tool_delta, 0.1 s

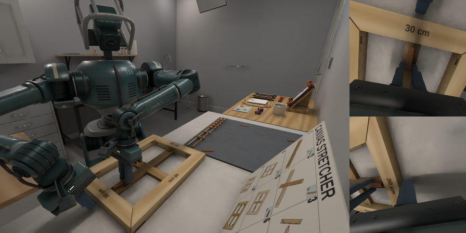R -240 392 343, 21 93 29, -55 36 -75, 0. L -167 389 445, -7 99 -9, -80 0 60, 18. Base. Camera 422, 0 35 94, 100 0 0

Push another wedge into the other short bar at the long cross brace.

R499499503 L501500501500498501483 B500500500
